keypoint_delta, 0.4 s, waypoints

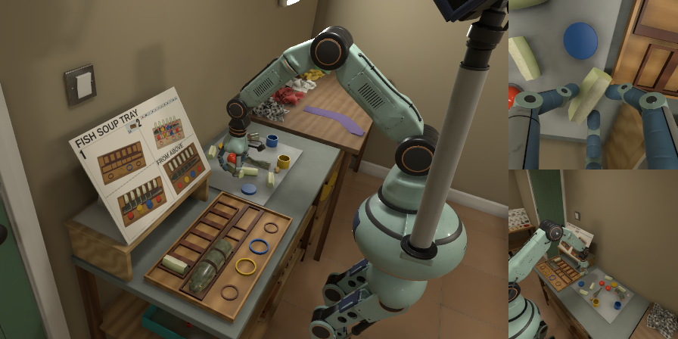R 11 779 1138, -2 100 1, -69 0 -72, 37, tips 0 -29 146, 22 13 146, -21 13 145. Base. Camera 885, 6 56 83, 99 -11 0

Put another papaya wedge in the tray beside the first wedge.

R534493394488501489513501507t500507498i498496499m501495499
